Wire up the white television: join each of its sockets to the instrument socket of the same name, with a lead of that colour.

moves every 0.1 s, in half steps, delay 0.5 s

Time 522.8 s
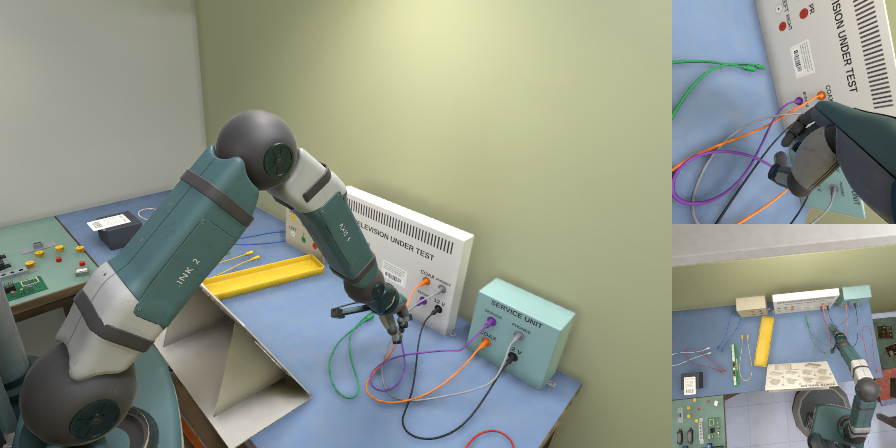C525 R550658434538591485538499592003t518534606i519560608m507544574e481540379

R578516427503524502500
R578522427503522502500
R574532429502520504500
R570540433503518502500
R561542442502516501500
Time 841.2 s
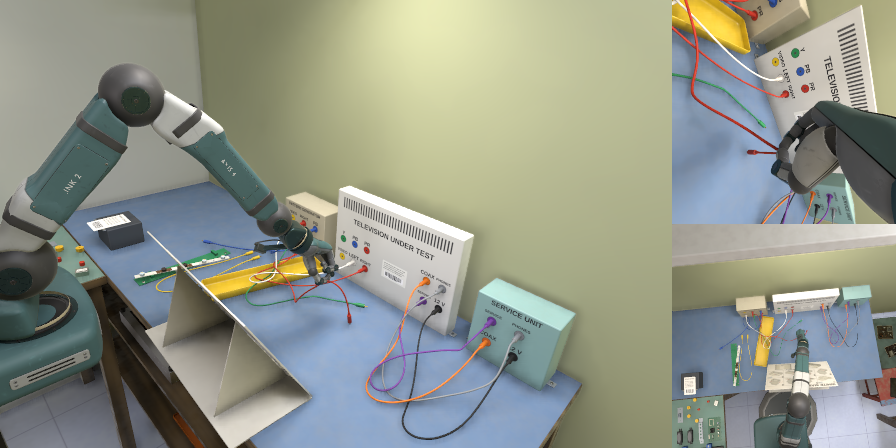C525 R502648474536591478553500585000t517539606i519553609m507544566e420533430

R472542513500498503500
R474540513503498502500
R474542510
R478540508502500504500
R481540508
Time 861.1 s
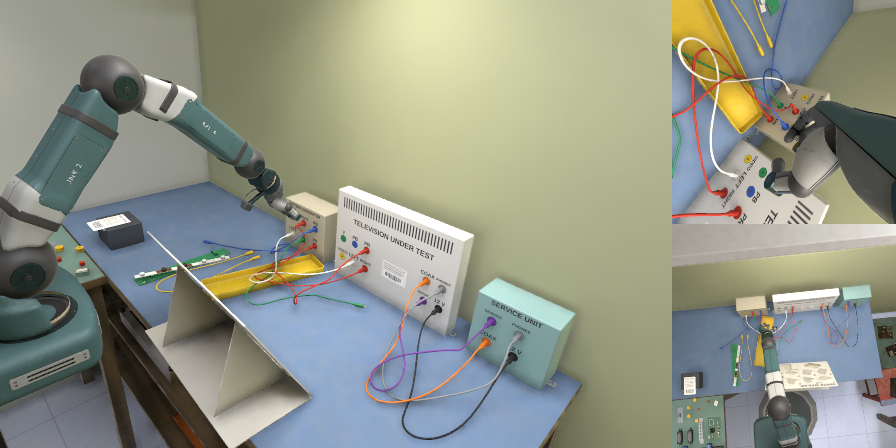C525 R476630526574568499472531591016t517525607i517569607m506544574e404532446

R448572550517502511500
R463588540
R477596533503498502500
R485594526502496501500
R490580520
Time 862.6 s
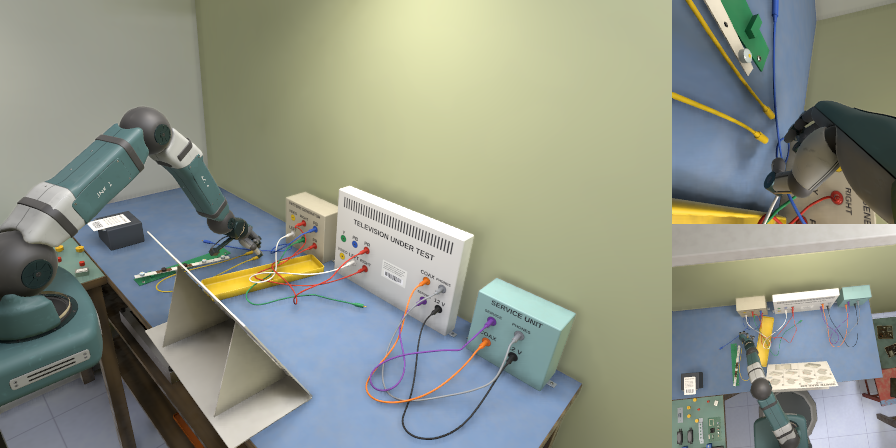C525 R449672553561578515476500597016t517525607i517569607m506544574e405558471

Rt500499500i500499500m500500501
Rt500503499i500496499m500500498
R494506498500498500500t500498501i499502501m500500502
R485518496
R482526494500498500500
R484528495500498500500i500501501
R490526497
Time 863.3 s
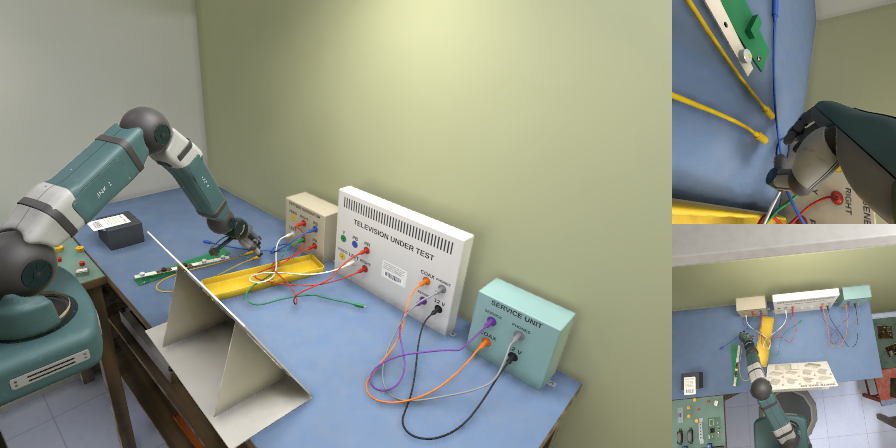C525 R449672553561578515476500597010t517529605i518564606m506543573e405558471

R496522499
R500514500
hold
hold
hold
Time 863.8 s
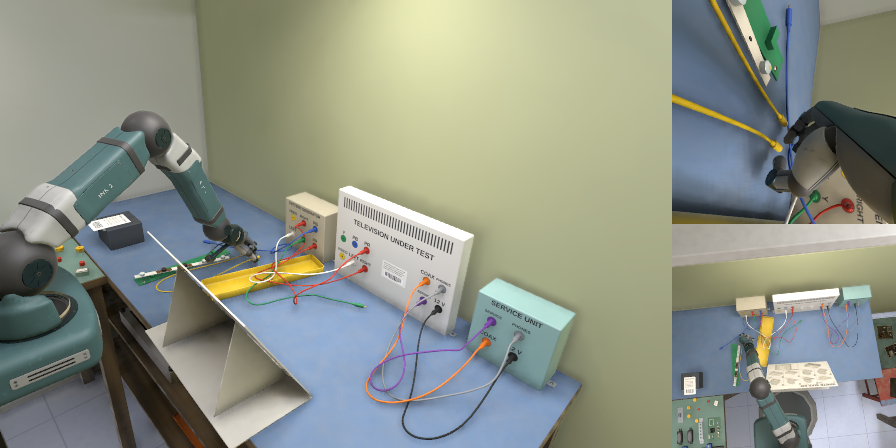C525 R446678552561578516474500597012t517528606i517567608m506543575e405561473

R505500491t500501500i500499500
R508498483498502499500t500503500i500497499m500500499
R511498483500502500500t501506498i501493497m500500497
R510498487500502500500t501510496i502490496
R507500488500502500500t501508497m500500497
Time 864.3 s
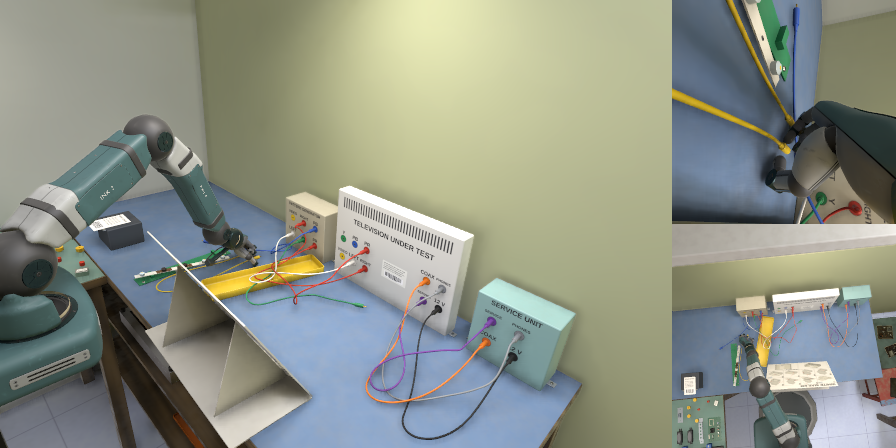C525 R446680552561578517474500597012t517528606i518567608m506543575e405562474

R504500488t500497502i500502502m500500502
R501500496t499494502i498506503
R500502503t499493502i498506503
R499500504t500497501i499503501
R500500503
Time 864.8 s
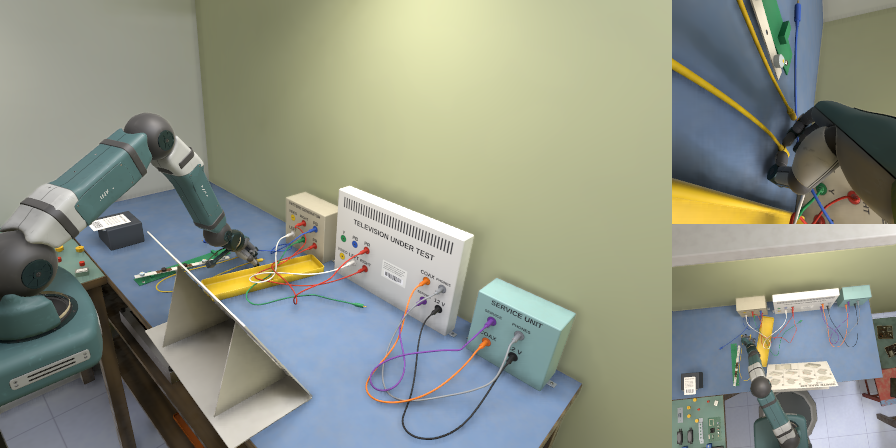C525 R448680549561578515476500597000t518536604i519559605m506543571e406561473

Ri500499500
R500500500
Rt500505500i501495500
R501500498
R504502495i501495500
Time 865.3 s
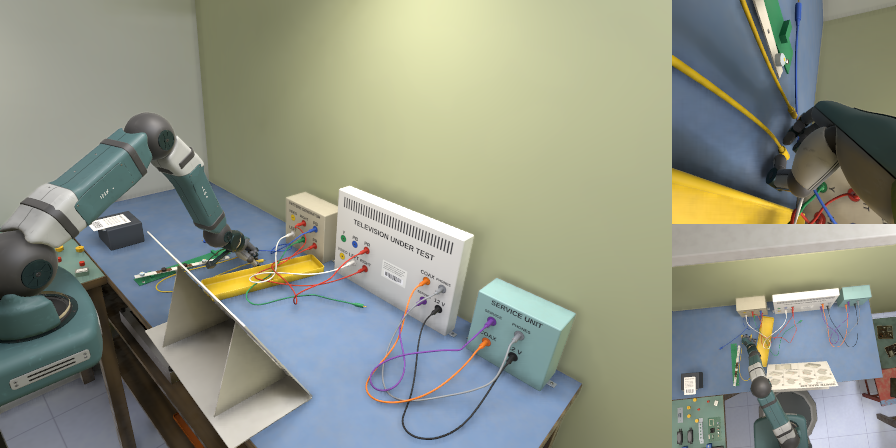C525 R448680548561578515476500597009t518530606i518564608m506543574e406561473

R505502494i500495500
R502504494t500501500i500495500
Rt500497500i500499500
Rt501502498i501497498m500500499
R501504498t501507496i502493495m500500497
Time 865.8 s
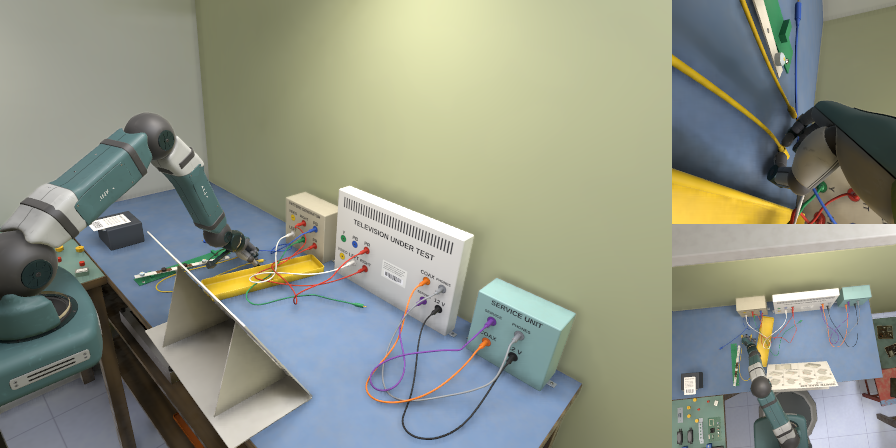C525 R448680548561578515476500597003t518534606i519560608m506543574e406561473

Rt501510495i502490494
Rm500500497
Rt501510496i501489495m500500497
Rm500500497
Rm500500497
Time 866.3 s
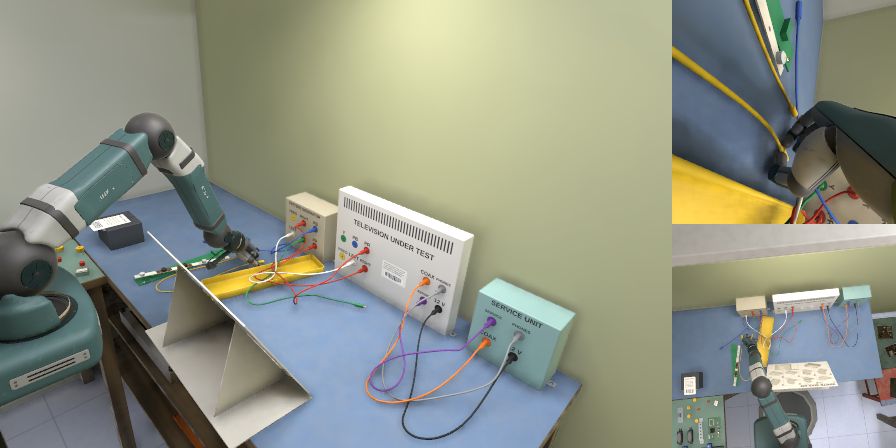C525 R448680548561578515476500597001t518535605i519557607m506543573e406561472

R501502498m500500497
R501488498
R501472498m500500497
R497448498497498498500t501507496i501493495m500500497
R491432495494492495500t501504498i501496497
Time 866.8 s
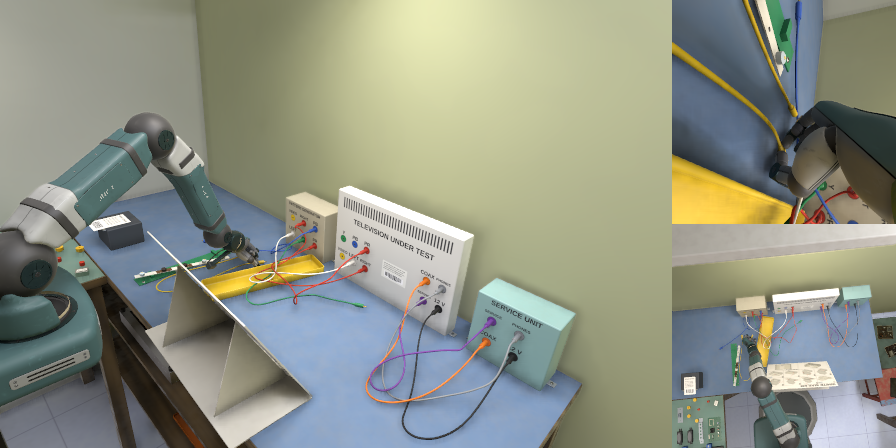C525 R448680548561578515476500597000t517535606i518556608m507544568e406561472

R481428492486486492500m500501498
R475430490480480490500
R477428487480478487500t500505498i501496499
R484424485480478487500t500504498i501496499m500501500
R503422474480484490500t499501502i499499502m500499512
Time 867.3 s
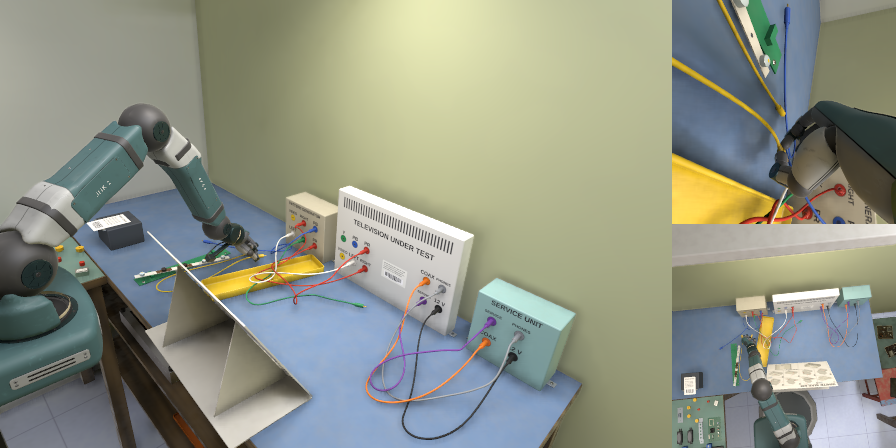C525 R447670547562577515473503596000t518535606i519556608m507544564e404553468

R524420466480488490500t499502502i499499502
R546426455479488488500t500503502
R553442453480490490500t501500500i500499500
R532472472489496494500t501505497i501495497m500500499
R512494491t500502498i500497498m500500497
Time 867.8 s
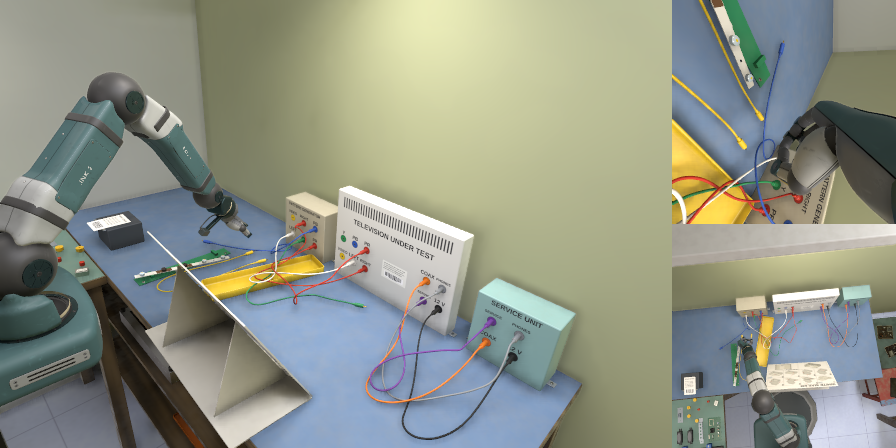C525 R443649543568572514458524587000t518539605i520551606m507544565e397537458

hold
R500504503i500498499m500500498
R500528510508508503500t500499500i500502500
R503554522516514505500t500494500i499508500m499500502
R504574531521518509500t500491500i498512500
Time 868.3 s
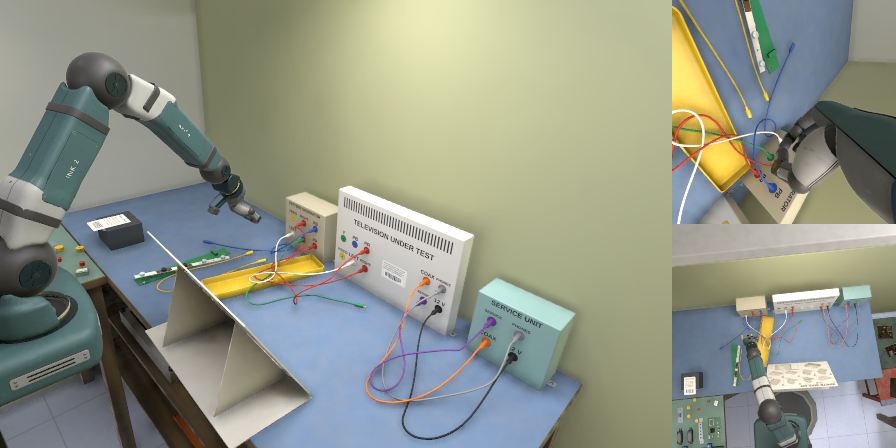C525 R451637534572568510454537580000t518540606i519551607m507543573e397531449

R504584534524522511500t500491500i499511500
R503586535529522512500i499506500m500500502
R503586535529520512500
R502578532524518511500
R499566527521514509500
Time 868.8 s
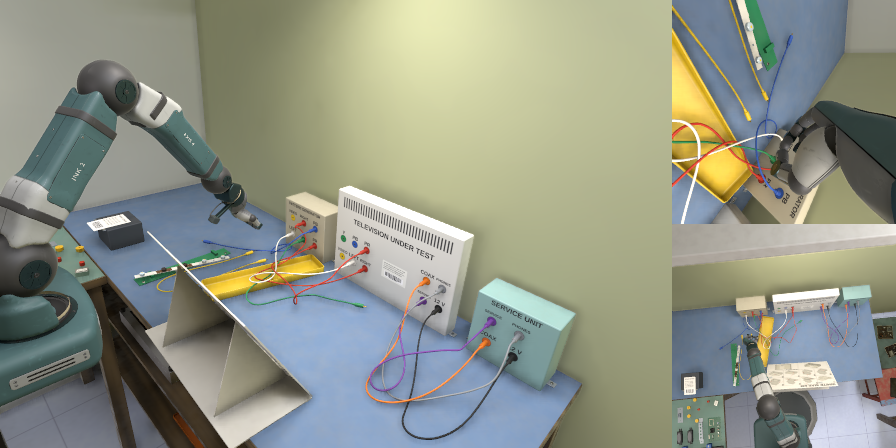C525 R452648539570571510460527588001t517535606i518558607m506543573e400537456

R498538516513508506500
R498512506
hold
hold
hold
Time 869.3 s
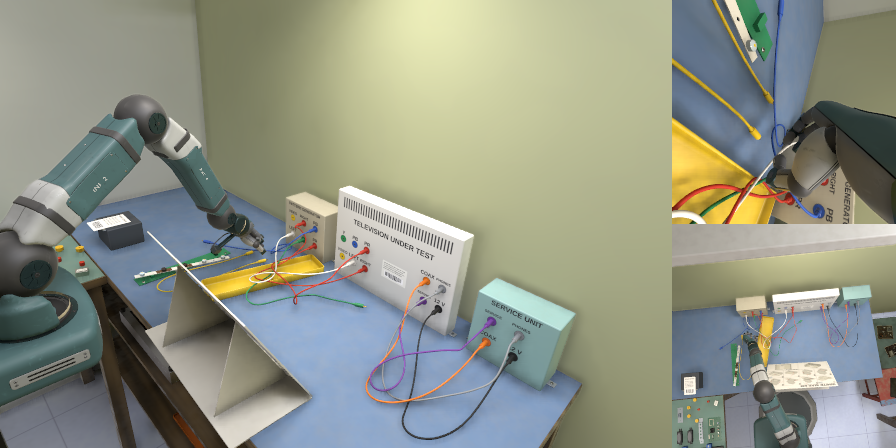C525 R453669547564575514475503597009t517529606i518564608m506543574e406554468

hold
R499500502
hold
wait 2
R498514503
R494530508500498500500
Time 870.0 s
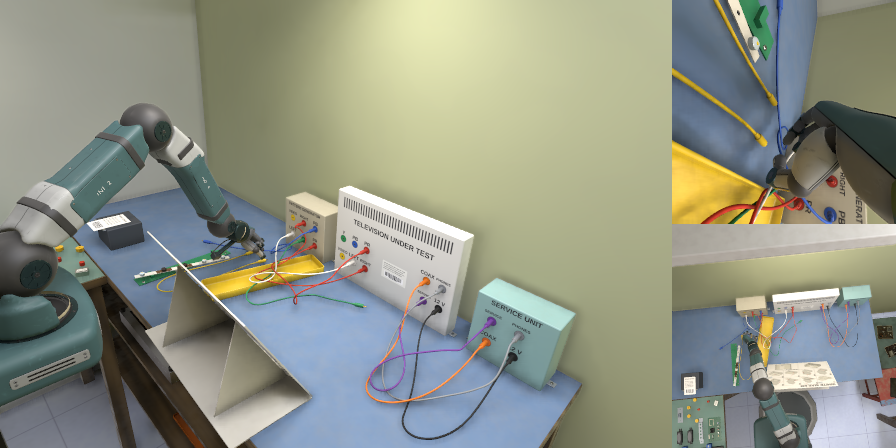C525 R453671548564576515476500597009t518529606i518564608m506543574e407555469

R494534508
R496530505
R497524500
R497520500
R499510502
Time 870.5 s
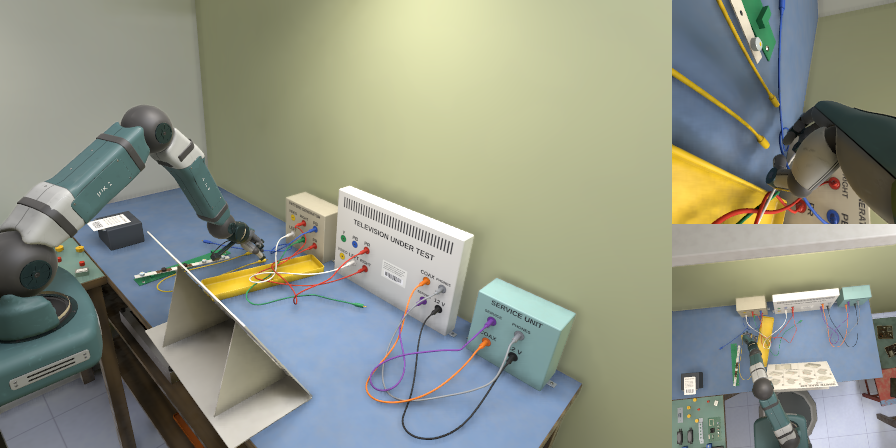C525 R452674549564576516476500597009t518529606i518564608m506543574e407558471

hold
hold
R504500495t500505500i500495500
R505498491
R505498491
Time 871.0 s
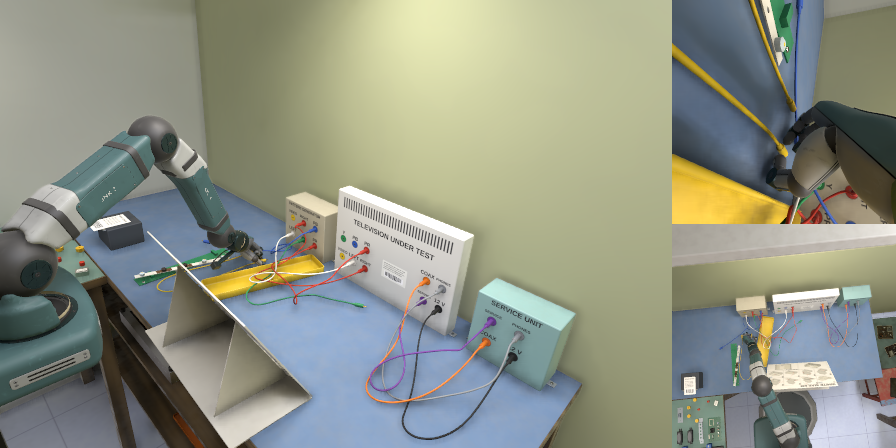C525 R451680550563576516475500597010t517529606i518564607m506543574e407563473

R505500491500502500500i500495500
R505500491t500501500i500495500
R503500492t500497500
R502502494t500498500i500500499m500500499
R502504497
R501504498t500501500i500499500
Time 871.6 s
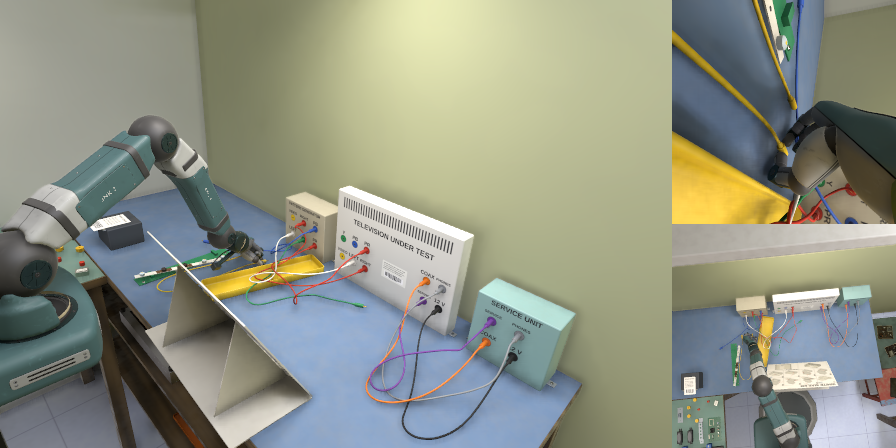C525 R452680548564576516476500597003t517534606i518560608m506543574e408562472

Rm500500499
hold
hold
Rt500502499i500498499
Rt501505498i501495498m500500498
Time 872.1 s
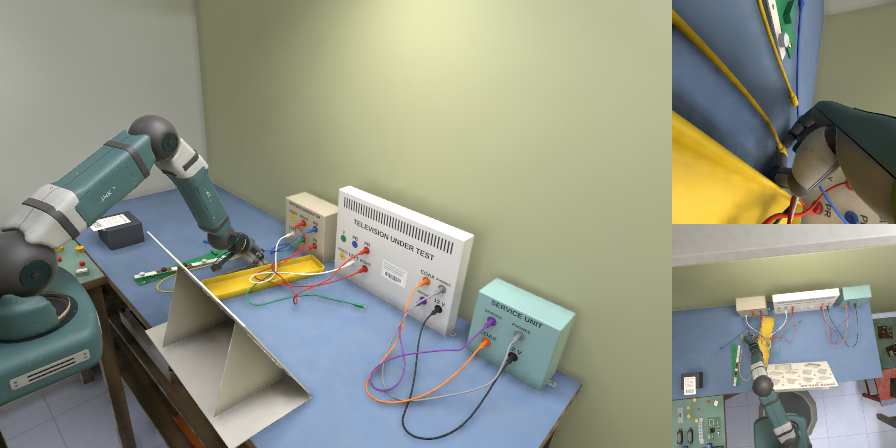C525 R453680547564575515477500597003t517533606i518558607m506543574e408562472

Rt501509496i501492496m500500497
Rt501511495i502490494m500500497
Rt501510495i502490494m500500497
Rt501511495i502489494m500500497
Rm500500497
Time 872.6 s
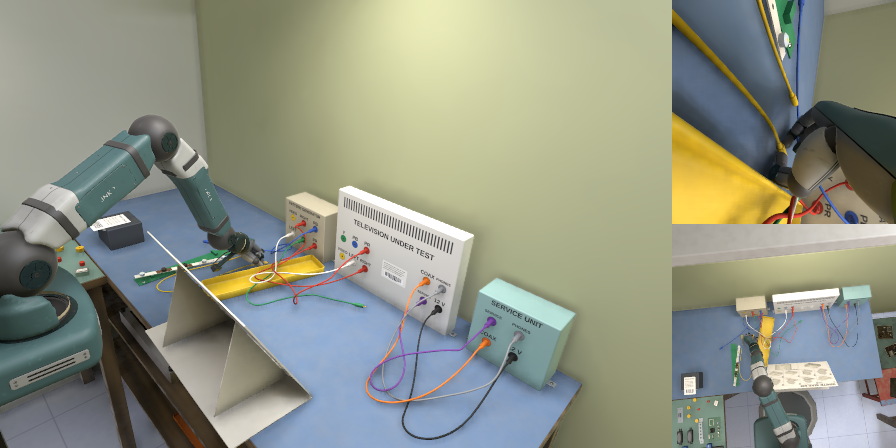C525 R453680547564575515477500597001t517534606i518557608m506543573e408562472

Rm500500497
Rm500500497
Rt501508496i502492496
Rt500503499i500497499m500500501
R500502500t500499500i500501500m500500502
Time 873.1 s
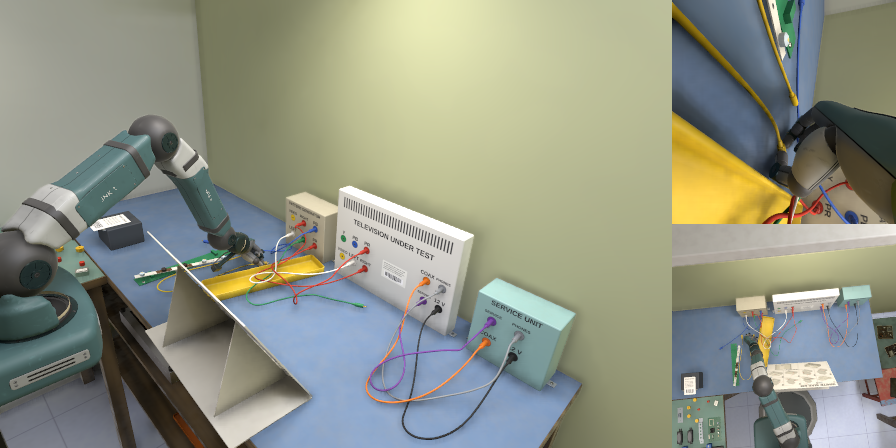C525 R453680547564575515477500597000t517535606i519557607m506543568e408562472

Rt500496502i499503500
R498502499t500496500i500503500
hold
R496502499i500502500
hold
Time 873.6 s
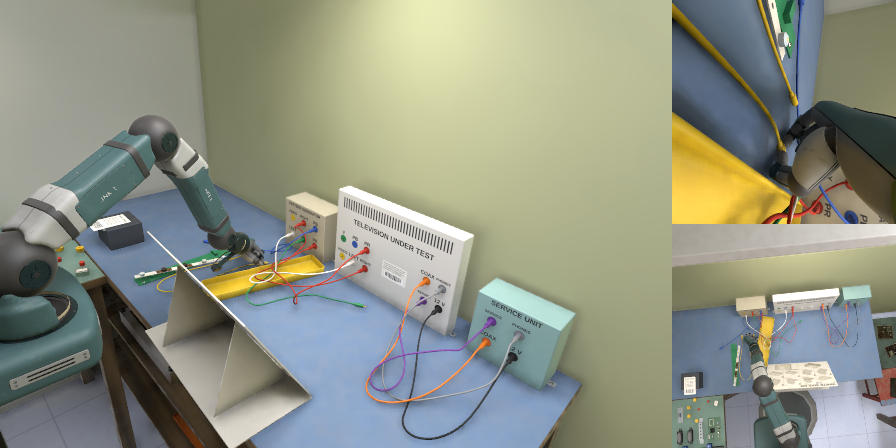C525 R453680547564576515477500597000t517535606i519557608m506543565e408562472

hold
Ri499501501
hold
Rt500501500
Rt500505500i500496501m500500508
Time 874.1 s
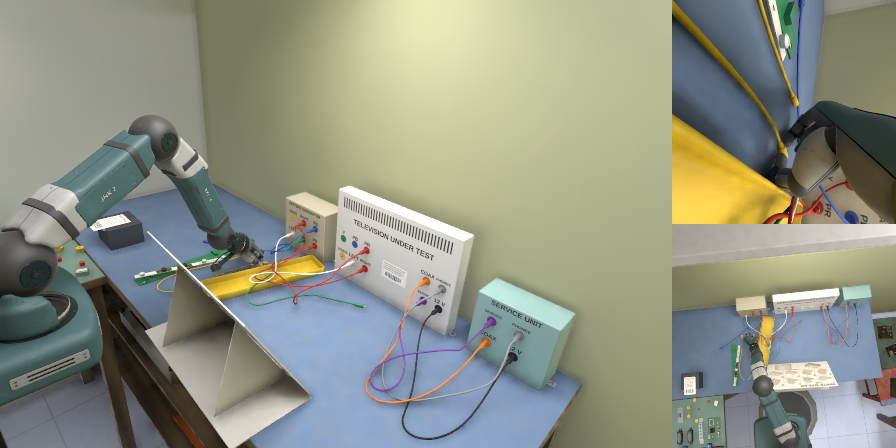C525 R452680546564576515477500597005t517531606i518560607m506543567e408561472

hold
Ri500495500
R501504498t500498500i500499500
Rt501500499i501498498m500500499
Rt501503498i501496497m500500497
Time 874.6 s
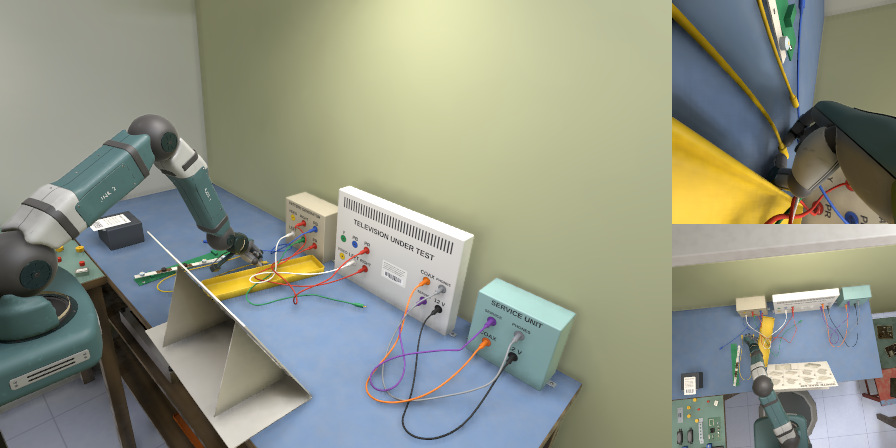C525 R452680546564576515476500597005t517532606i518560607m506543567e408561472

Rt501505498i501495498
Rm500500497
Ri501495498m500500497
Rt501505498i501494498m500500497
Rm500500497
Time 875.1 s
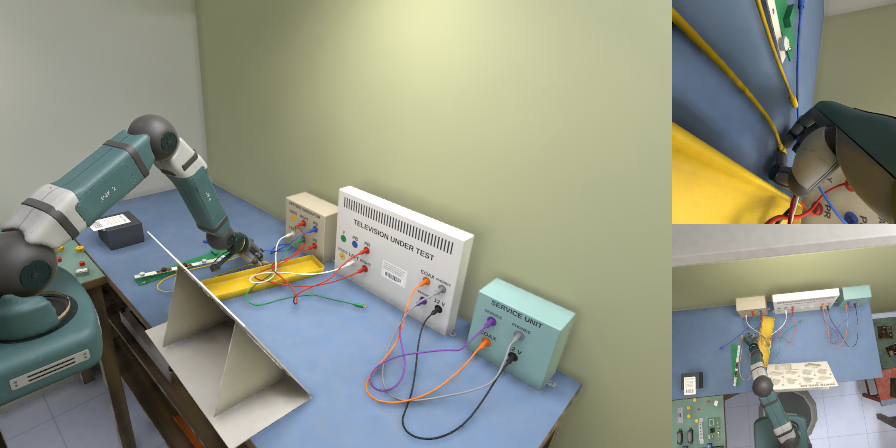C525 R452680547564576515476500597001t518534606i519557607m506543574e408561472

Rm500500497
hold
Rm500500497
R503502500t500507497i501493497
R503490500t501510495i502490494m500501498
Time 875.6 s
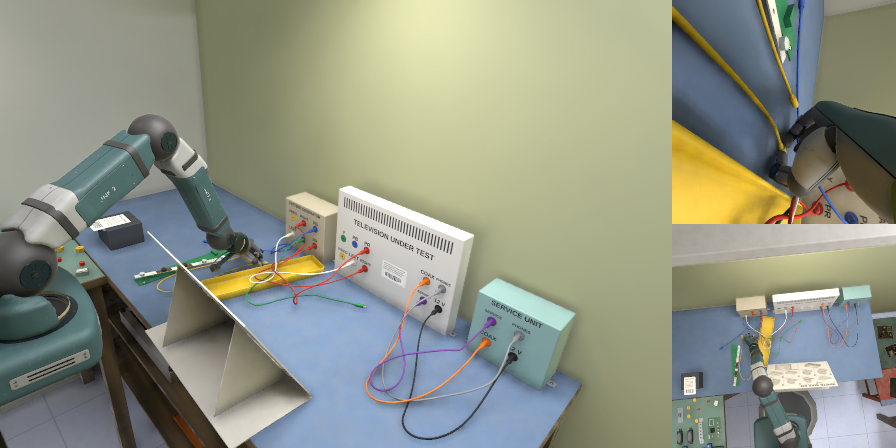C525 R452680547564576515476500597000t518535606i519557607m507543569e408561472

R500472500t501511495i502489494m500501498
R493450499497496498500t501510495i501491495
R487438497494492495500t501507497i500494497m500501499
R477438497489486491500t501505497i501496498
R469440494483480486500
R477436487480478487500
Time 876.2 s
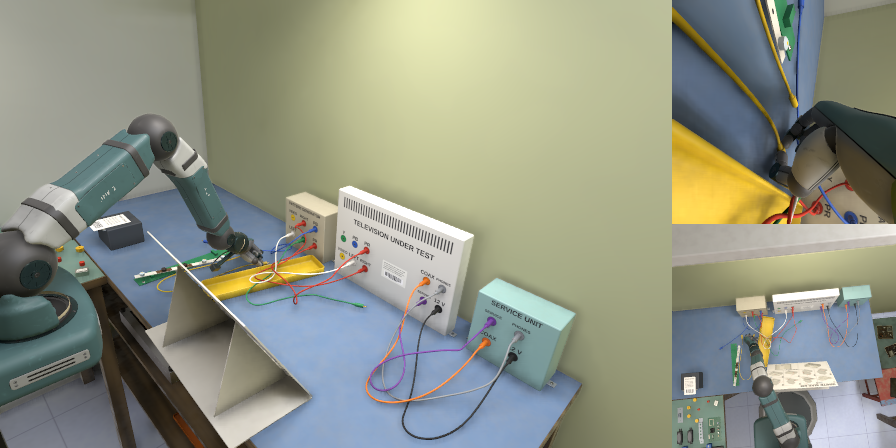C525 R452678546564576515477500597000t517535606i520556608m507544564e408559471

R489430479480480487500t501506497i501495497
R506422467481486488500t501507497i501494497
R525416459483490489500t501508496i501493496
R537420453483492489500t501509495i501492495
R550430450481492488500t501511494i501491494
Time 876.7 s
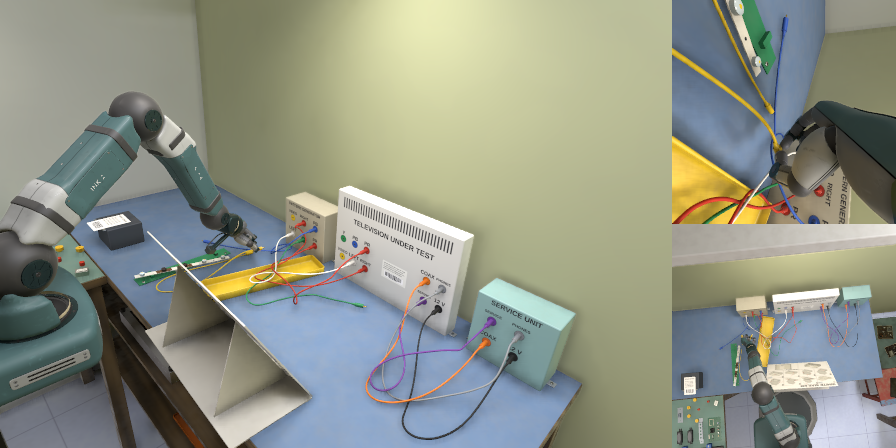C525 R447662545568572516465512593000t518535606i519555608m507545563e401545464

R567450448479494488500t501512494i502490494
R583472446479496488500
R594492449477494490500i502489494
R599508456477494490500t501511494i500489494
R598526466478492493500t502512493i500488492
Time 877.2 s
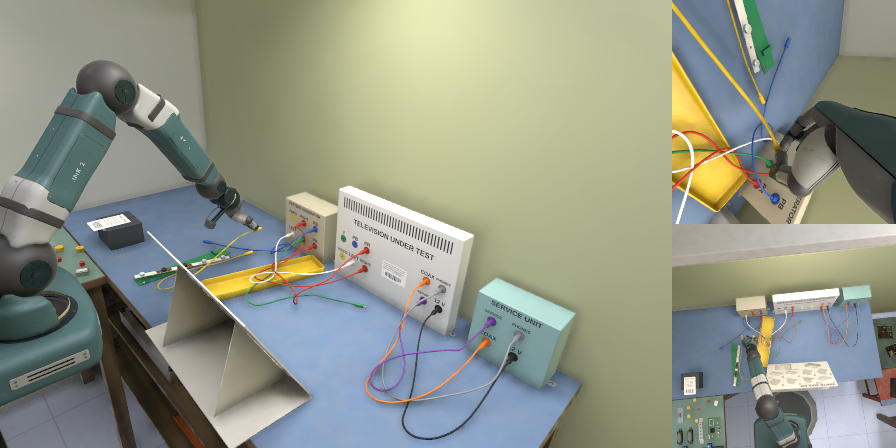C525 R451641535574566513456532584000t518535606i519555608m507545563e398531449

R598540476478490493500
R593554489478486493500
R584566500479484494500t501509496i502492495
R575574508481484495500
R568574518485484496500
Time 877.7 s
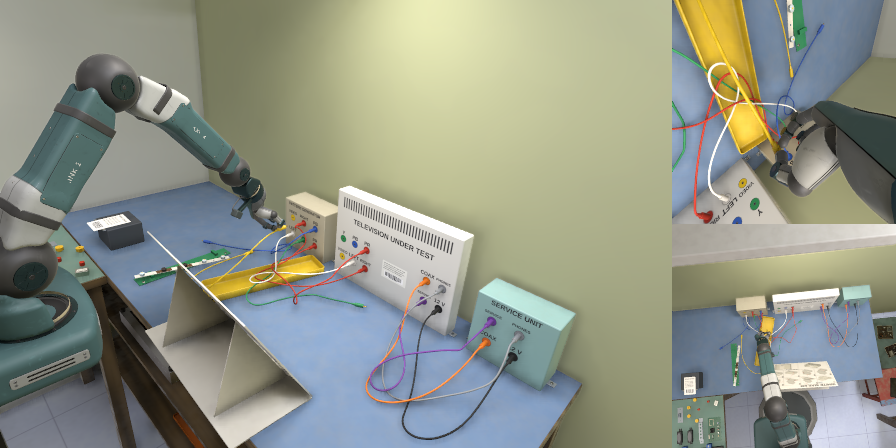C525 R474637522580560505455552573000t517536606i523555609m507545563e407534447

R559562526490488497500i502491495
R548548533t501509495
R536532531498498499500i502490494
R527518527t501506497i501493496m500501498
R514506514t500502500i500497499m500501497
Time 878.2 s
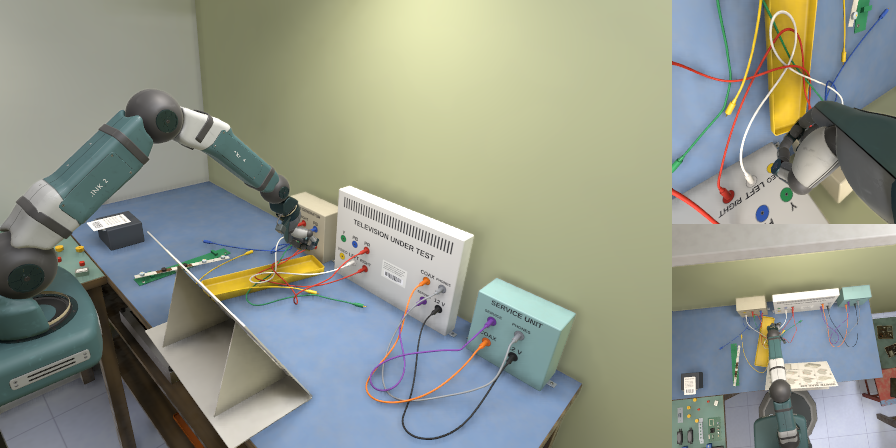C525 R497653522582558505449567554000t518540605i519552607m507545563e422553456

Rt500501500i500498499m500499500
Rm500498504
R498496499
R483478489502502501500t500499500i500501500m500499504
R463454479503506502500t500494502i499507500m500500504
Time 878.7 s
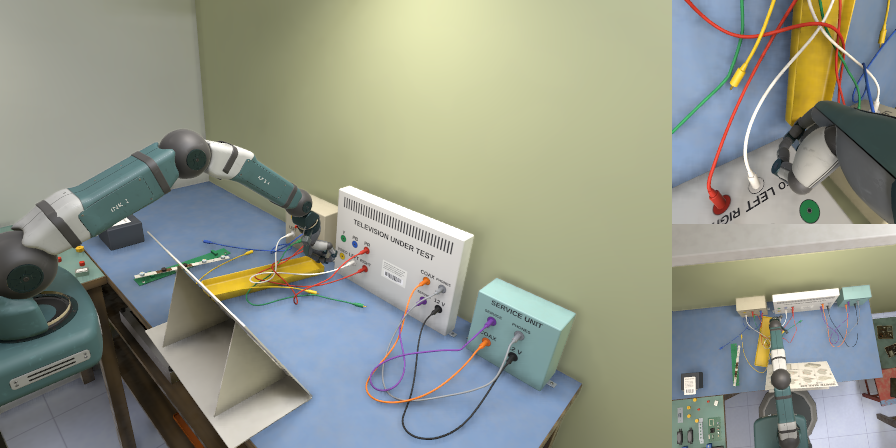C525 R508663529582557506448570549000t518540605i519551607m507546562e428567461

R455444472506512505500t500491502i498511500m500500508
R459452475509518507500i499510500
R469472481511524509500m500500505
R480486484514528511500t500498499
R486494486514532511500m500500502
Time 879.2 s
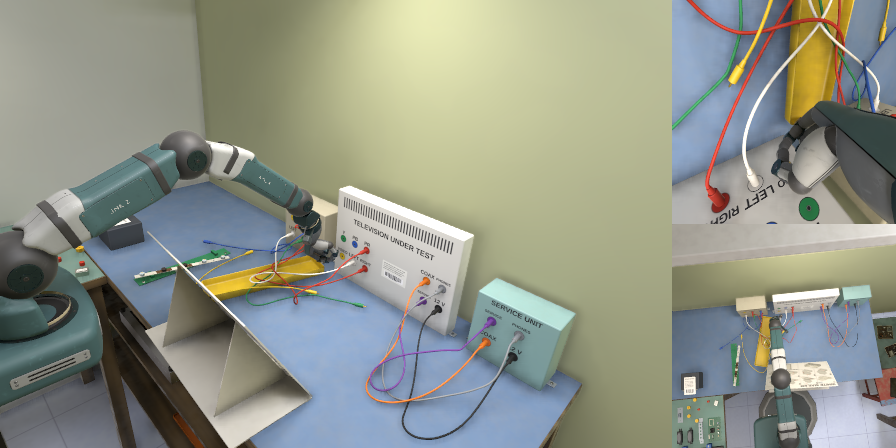C525 R506660528582557506448569550000t517539606i519552608m507544566e426560459

R486498486516532512500t500500499
R484498488516532512500
R484498488517532511500
R486498486517530511500
R486498486516530512500
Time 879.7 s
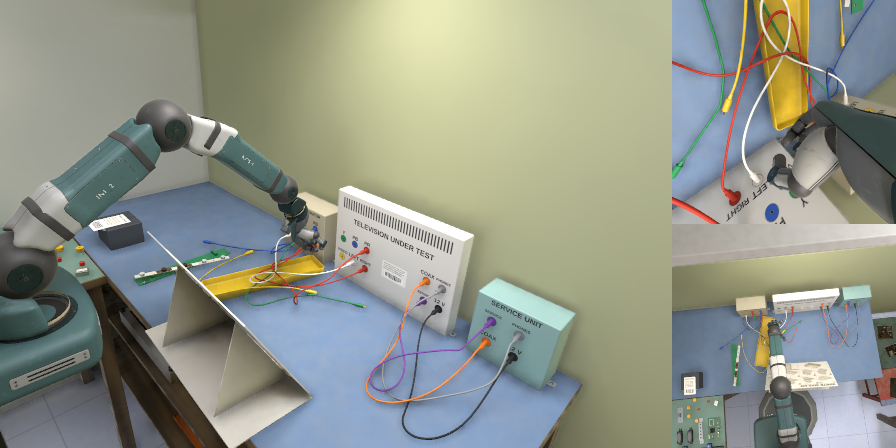C525 R497651522577563496456559567008t517531607i518563608m507544573e420549454

R484496488517530511500
R484498488517530511500
R486498486516530512500
R486498486517530511500
R486498486517530511500
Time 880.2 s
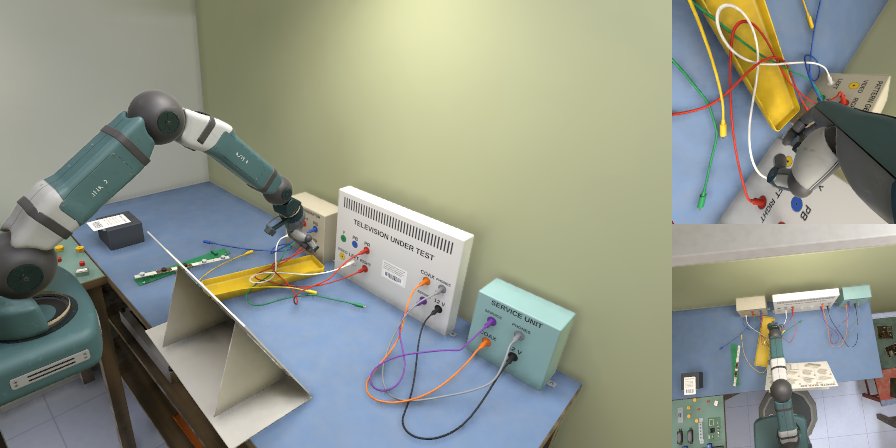C525 R492651518567573484474543586008t517531606i518563608m507544575e419545452

R486498486519530512500
R486498486517530514500
R486498486517530514500
R486496486519530512500
R484498485519530512500
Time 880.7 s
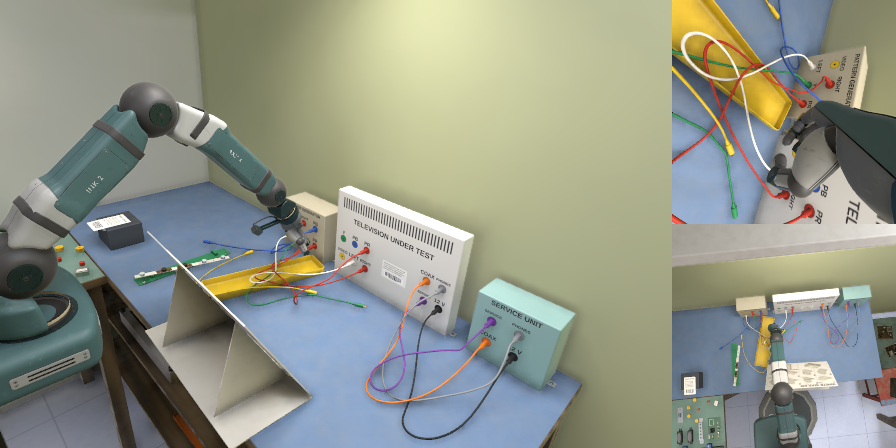C525 R488651514553582479497527596008t517531606i518563608m507544575e417541449

R484498488519528512500
R484498488519528512500
R486500486516526512500
R489498489514522511500
R494498495508514506500
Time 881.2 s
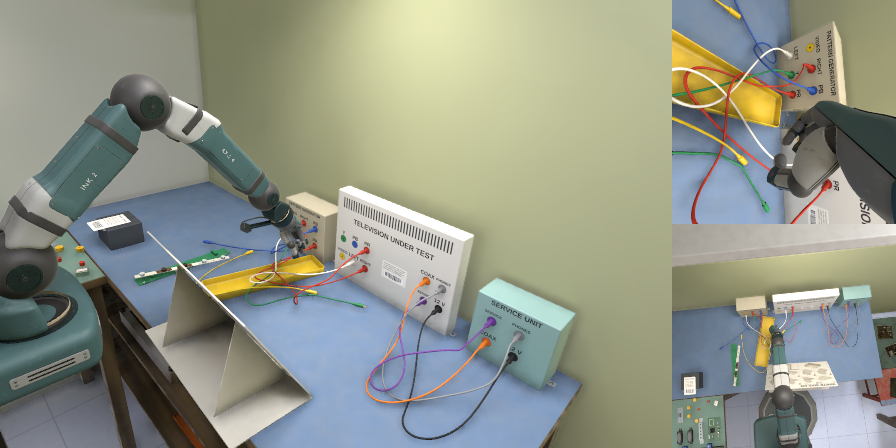C525 R483651510537591481523511597008t517531606i518563608m507544575e415537446

R497500498
R500500500500500500500
R500500500
R500502500t500503500i500497500
R496514499498492493500t500503499i500497499m500500499
